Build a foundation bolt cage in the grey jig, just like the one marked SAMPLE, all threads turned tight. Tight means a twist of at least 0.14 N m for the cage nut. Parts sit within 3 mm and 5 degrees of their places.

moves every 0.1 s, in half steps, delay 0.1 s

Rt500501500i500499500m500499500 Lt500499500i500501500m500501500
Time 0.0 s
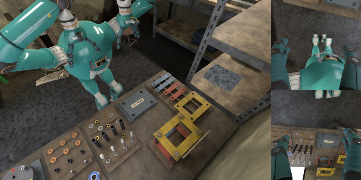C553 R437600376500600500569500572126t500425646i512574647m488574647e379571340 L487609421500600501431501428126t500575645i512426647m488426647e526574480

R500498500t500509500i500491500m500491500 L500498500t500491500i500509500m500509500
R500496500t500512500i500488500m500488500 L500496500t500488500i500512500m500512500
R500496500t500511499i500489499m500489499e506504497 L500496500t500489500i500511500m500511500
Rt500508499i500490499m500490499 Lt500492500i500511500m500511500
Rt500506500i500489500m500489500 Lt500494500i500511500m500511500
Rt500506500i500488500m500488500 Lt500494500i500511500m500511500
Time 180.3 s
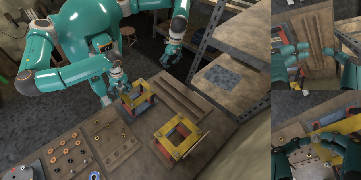C553 R475646356500600500595500531023t500479630i512519631m488519631e408585325 L546635396500600500592500539027t500523629i512478630m488478630e560574469

hold
hold
R500486500
R498470499
R487454490500492500500
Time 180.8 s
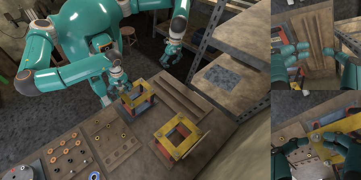C553 R475644356500600500595500531029t500476630i512523631m488523631e408585325 L546634396500600500592500539027t500523629i512478630m488478630e560574469

R471452477500482500500
R448474462500472500500
R433502449500464500500
R430528445500470500500
R434544450500484500500
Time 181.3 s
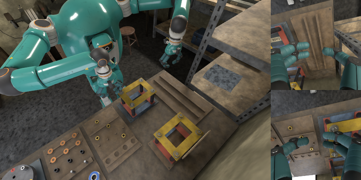C553 R463639347500600500585500552030t500476630i512523631m488523631e395580322 L546634396500600500592500539027t500523629i512478630m488478630e560574469

R439556454500494500500
R444564457
R446568456
R446568456e448512507
R451562461
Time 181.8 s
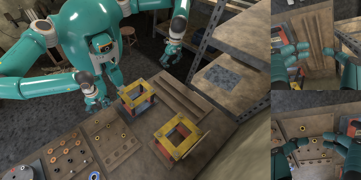C553 R447655334500600500583499556030t500476630i512523631m488523631e375586323 L546634396500600500592500539027t500523629i512478630m488478630e560574469

R457554467
R468538475
R479524484
R490512492
hold
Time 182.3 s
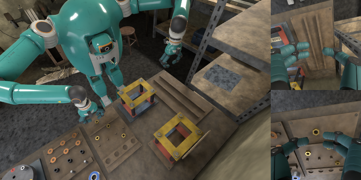C553 R438666327500600500583500556030t500476630i512523631m488523631e366588325 L546634396500600500592500539027t500523629i512478630m488478630e560574469

hold
hold
R502516501
R503532499
R503540499
R503538499
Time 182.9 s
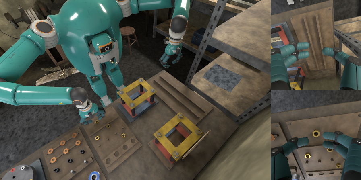C553 R438670328500600500583500556030t500476630i512523631m488523631e367590325 L546634396500600500592500539027t500523629i512478630m488478630e560574469

R500534500
R498526499
R500514500
hold
hold
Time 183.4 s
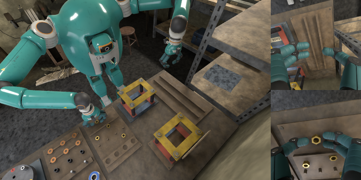C553 R438678327500600500583500556030t500476630i512523631m488523631e368594325 L546634396500600500592500539027t500523629i512478630m488478630e560574469

Rt500506500i500495500m500495500
Rt500507500
Ri500495500m500495500
Ri500495500m500495500
Rt500502500i500495500m500495500
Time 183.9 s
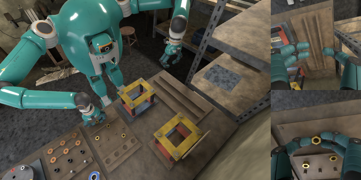C553 R438678327500600500583500556018t500483630i512518631m488518631e368594325 L546634396500600500592500539027t500523629i512478630m488478630e560574469

Rt500502500i500495500m500495500
Rt500503500i500494500m500495500
Rt500499499i500499499m500499499
Rt500501498i500499498m500499498
Rt500504497i500498498m500497498
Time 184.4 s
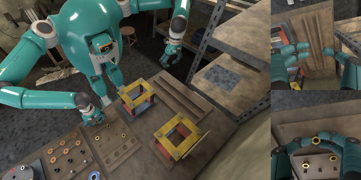C553 R438678327500600500583500556013t500483630i512513631m488513631e368594325 L546634396500600500592500539027t500523629i512478630m488478630e560574469

Rt500505497i500497498m500497498
Rt500504498
Rt500504499i500496499m500496499
hold
Ri500495498
R500498500t500505499m500495498
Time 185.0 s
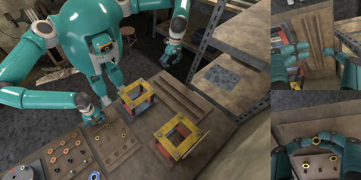C553 R438678327500600500583500556011t500485629i512513631m488513631e368594325 L546634396500600500592500539027t500523629i512478630m488478630e560574469

R500490500
R504478500500496500500
R515466506499486502500
R527456513499474502500
R543440522500456500500
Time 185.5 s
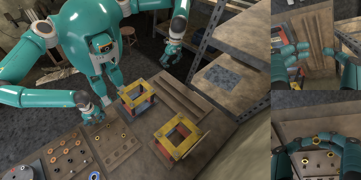C553 R440673328500600500580500560011t500485629i512513631m488513631e369593324 L546634395500600500592500539027t500523629i512478630m488478630e560574469

R555424524500444500500
R561418527500438500500
R563418531502436501500e561464493
R564418529502436501500
R566420530500434500500
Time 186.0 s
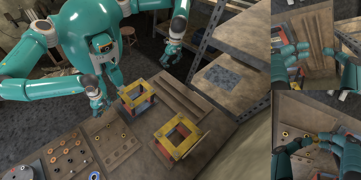C553 R454653335500600500540500592011t500485629i512513631m488513631e381585322 L546634396500600500592500539027t500523629i512478630m488478630e560574469

R575438535500428500500
R586454539500424500500
R593476543500422500500
R596494545500420500500
R598504546500420500500
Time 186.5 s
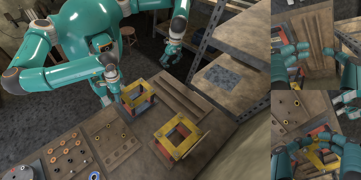C553 R476638344500600500473500596011t500485629i512513631m488513631e405581324 L546634396500600500592500539027t500523629i512478630m488478630e560574469

R599504544498422499500e600500538
R599504544498422499500e596498545
R596504545501422498500e593500552
R592504544501424498500
R585504541499430497500
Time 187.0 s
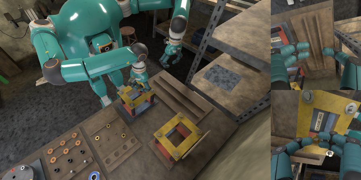C553 R503639357499600501415499552011t500485629i512513631m488513631e432581335 L546635396500600500592500539027t500523629i512478630m488478630e560574469

R566504530498446499500
R544500520498464499500
R520500509501482498500
R506500501501494498500
hold
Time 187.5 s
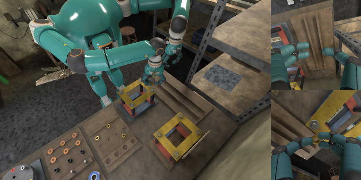C553 R519640364499600500401499511011t500485629i512513631m488513631e446582347 L546634396500600500592500539027t500523629i512478630m488478630e560574469

hold
R500504484
R499510469
R498512467
R499512474
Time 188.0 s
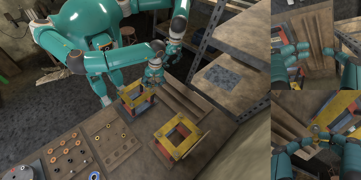C553 R519641361500600500401500510011t500485629i512513631m488513631e446583346 L546634396500600500592500539027t500523629i512478630m488478630e560574469

R500514488
R500512500498508499500
R501508503500548500500
R499504502500590500500e500498500
R499504502500608500500
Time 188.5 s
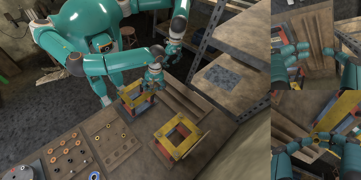C553 R519644357500600500403500525011t500485629i512513631m488513631e445584346 L546634396500600500592500539027t500523629i512478630m488478630e560574469

R501502503500614500500
R501502503500614500500
R499502502500614500500e502500501
R499500502500614500500
R499500502500614500500
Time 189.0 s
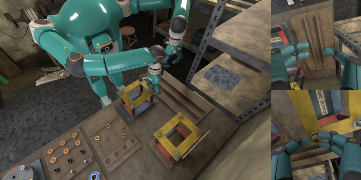C553 R518644358500600500474500597011t500484630i512513631m488513631e445585346 L546635396500600500592500539027t500523629i512478630m488478630e560574469

R501500503500614500500e500498500
R502500501500614500500
R502500501500612500500
R501500503500612500500
R502500501500614500500e500498500
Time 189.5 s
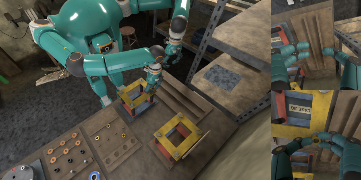C553 R518644358500600500572500569011t500484630i512513631m488513631e445585346 L546634395500600500592500539027t500523629i512478630m488478630e560574469

R502500501500614500500t500505496
R502500501500614500500
R502500501500614500500
R502500501500614500500e501498503
R502500501500614500500
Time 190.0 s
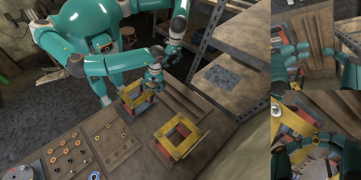C553 R519644358500600500595500469011t500484629i512512631m488513631e445586346 L546634395500600500592500539027t500523629i512478630m488478630e561574469

R503500499500614500500
R503500499500612500500
R502500501500612500500e502498501
R500500500500614500500
R501500498500614500500
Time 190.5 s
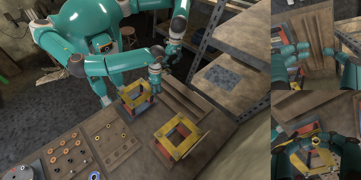C553 R519644358500600500519500402011t500484629i512512631m488513631e445586346 L546634395500600500592500539027t500523629i512478630m488478630e560574469

R501500498500614500500
R501500498500614500500e500498500
R501500498501606498500
R501500498501566498500
R500500500500524500500
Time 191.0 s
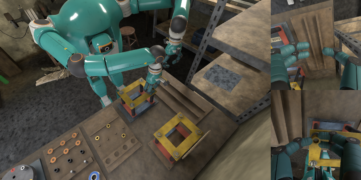C553 R519644358500600500424500435012t500484629i512512631m488513631e445586346 L546634396500600500592500539027t500523629i512478630m488478630e560574469

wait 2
Rt500504498i500497499m500496498
Rt500501499i500499499m500499499
Rt500499500i500501500m500501500
Rt500498500i500502500m500502500
Rt500496500i500503500m500503500
Rt500496500i500504500m500504500
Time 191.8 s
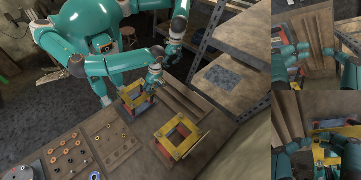C553 R519644358500600500418500443014t500483629i512514631m488514631e445586346 L546634396500600500592500539027t500523629i512478630m488478630e560574469

Rt500498500
Rm500503500
Ri500502500
hold
R500498500
R500484500t500501500
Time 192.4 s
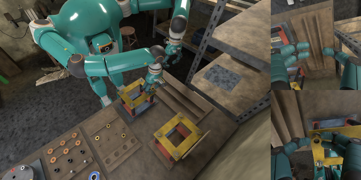C553 R519644358500600500418500443022t500480629i512518631m488519631e445586346 L546634396500600500592500539027t500523629i512478630m488478630e560574469

R497468496500496500500t500497500i500504500m500503500
R488462484500476500500m500504499
R475466470502450501500
R464482454502426501500
R455496445500410500500e453494460
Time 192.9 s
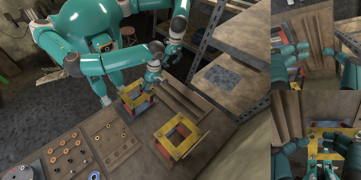C553 R516637354500600500430500428028t500477629i512522631m488522630e443583343 L546634396500600500592500539027t500523629i512478630m488478630e560574469

R451500440500402500500e449494460
R451500440500400500500e447498464
R451502440500400500500e450500467
R451502440500400500500e449500472
R451502440500400500500e452500475
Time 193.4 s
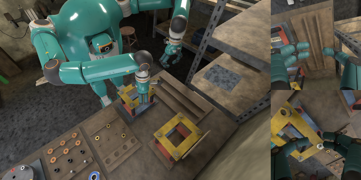C553 R503636338500600500513500401029t500477629i512522631m488523630e429582333 L546634396500600500592500539027t500523629i512478630m488478630e560574469

R453500441500400500500e454498476
R453504441499398502500
R453506441499398502500
R459512447500400500500
R463526456500400500500
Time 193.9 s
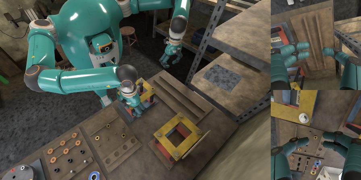C553 R490637322500600500588500453029t500477629i512522631m488523630e415582327 L546635395500600500592500539027t500523629i512478630m488478630e560574469

R468542464500400500500
R475554468500400500500e478518495
R481566473500400500500
R483570477498404499500
R483572481498420499500
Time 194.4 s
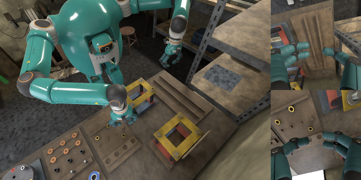C553 R482650312500600501590500544029t500477629i512522631m488523630e408588325 L546634396500600500592500539027t500523629i512478630m488478630e560574469

R483568481500442500500
R486554483499468502500
R492538489
R498518495
R498506499
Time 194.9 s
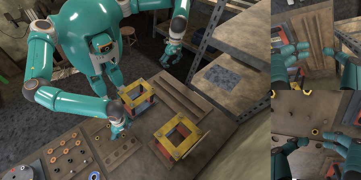C553 R478666308500600500561500579029t500477629i512522631m488523630e407596325 L546634395500600500592500539027t500523629i512478630m488478630e560574469

hold
hold
R500516500
R501532498
R502540497
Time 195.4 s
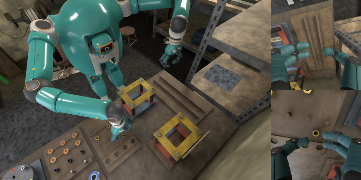C553 R477669307499600500562500579029t500477629i512522631m488523630e407597325 L546634396500600500592500539027t500523629i512478630m488478630e560574469

R502538497
R500534500
R500526500e503506502
R500514500
hold
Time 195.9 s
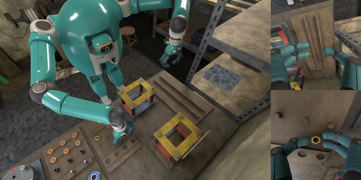C553 R478678307499600500561500579029t500477629i512522631m488523630e408601327 L546635396500600500592500539027t500523629i512478630m488478630e560574469

hold
Rt500507500i500495499m500495500
hold
Ri500495500
Ri500495500m500495500
Rt500501500i500495500m500495500
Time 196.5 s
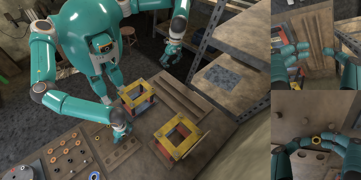C553 R478678307500600500562500579018t500483629i512518630m488519630e408601327 L546634396500600500592500539027t500523629i512478630m488478630e560574469

Rt500502500i500495500m500495500
Rt500498500i500495500m500495500
Rt500500499i500500499m500500499
Rt500502498i500499499m500499499
Rt500505497i500499498m500499498
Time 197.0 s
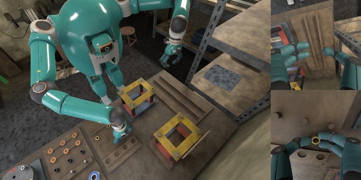C553 R478678307500600500562500579014t500482630i512513631m488513631e408601327 L546634396500600500592500539027t500523629i512478630m488478630e560574469

Ri500498499m500498499
Rt500505499i500496499m500496499
Rt500504499
Ri500496498
Rt500504498i500495498m500496498
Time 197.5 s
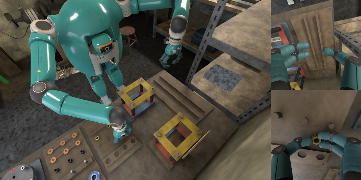C553 R478678307500600500562500579011t500485629i512513631m488514630e408601327 L546634396500600500592500539027t500523629i512478630m488478630e560574469

R500494500
R500484500
R501470503501494498500
R504458509501480498500
R507440520500460500500
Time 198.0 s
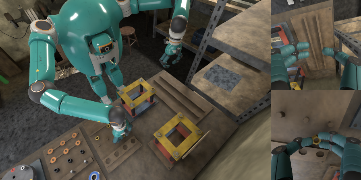C553 R478674307500600500560500580011t500485629i512513631m488514630e408600326 L546634395500600500592500539027t500523629i512478630m488478630e560574469

R509418528500442500500
R511404534500432500500
R510400535499428502500
R513406542499424502500e508448498
R519416556502420501500e515452502
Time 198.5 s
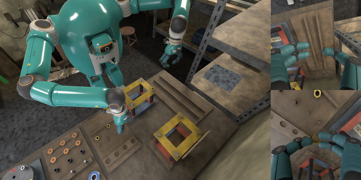C553 R480652315500600499511501599011t500485629i512513631m488514630e406589324 L546634396500600500592500539027t500523629i512478630m488478630e560574469

R524440573502422501500e522468505
R530470590500428500500
R533494601500434500500
R534500604500436500500
R532502603502436501500
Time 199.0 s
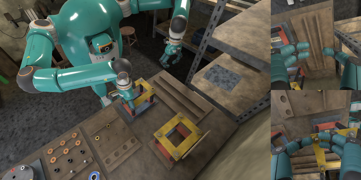C553 R487639336500600500443500582011t500485629i512513631m488514630e413582326 L546634396500600500592500539027t500523629i512478630m488478630e560574469

R532504603502438501500
R535504602500438500500
R534504604500436500500e561498534
R533504601500438500500e562496537
R531502595500442500500
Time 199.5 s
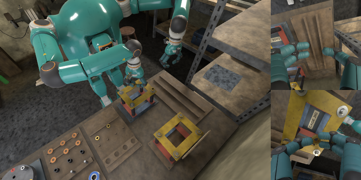C553 R496639364500600500406500535011t500485629i512513631m488514630e429583333 L546634395500600500592500539027t500523629i512478630m488478630e560574469

R526504581502452501500t500504499i500495497m500495498
R519500556501464498500
R511500534501478498500
R504500514
hold
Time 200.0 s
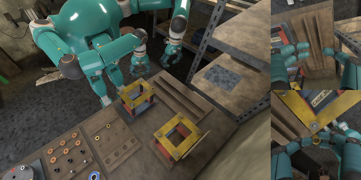C553 R502640383500600500400500495011t500485629i512513631m488513631e441583342 L546634396500600500592500539027t500523629i512478630m488478630e561574469

hold
R501504482
R504508468
R502510467
R502512476
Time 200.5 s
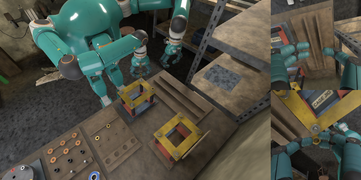C553 R503641380500600500400500495011t500485629i512513631m488513631e440584341 L546634396500600500592500539027t500523629i512478630m488478630e561574469

R502512488
R501512498500508500500
R499508502500546500500
R499502502500586500500
R499502502500604500500e501498503
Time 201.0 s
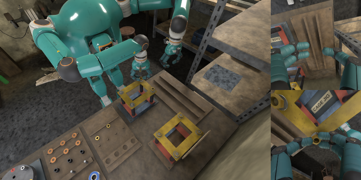C553 R503643377500600500400500510011t500485629i512513630m488513630e439585340 L546634396500600500592500539027t500523629i512478630m488478630e561574469

R499502502500608500500
R500502500500610500500
R500502500500610500500
R502502501500608500500
R501502503500608500500e502500501
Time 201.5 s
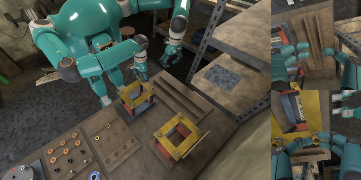C553 R503643377500600500455500590011t500485629i512513630m488513630e438586340 L546635396500600500592500539027t500523629i512478630m488478630e560574469

R500502500500610500500
R500500500500610500500
R500500500500608500500
R500500500500608500500
R500500500500610500500e500498500
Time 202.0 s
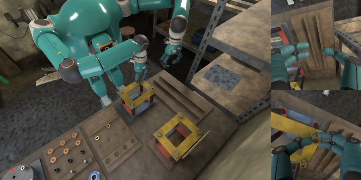C553 R503644378500600500553500585012t500484630i512512630m488513631e439587340 L546634396500600500592500539027t500523629i512478630m488478630e560574469

R500500500500610500500
R500500500500608500500
R502500501500608500500
R503500499500610500500
R501500498500610500500e500502500
